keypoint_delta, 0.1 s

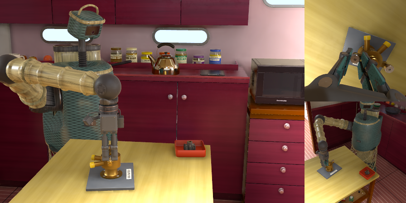R -143 497 1250, 1 100 0, -9 0 100, 27. Base. Camera 610, 0 24 97, 100 0 0

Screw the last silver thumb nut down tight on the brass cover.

R500501499516500506482500496 B500500500
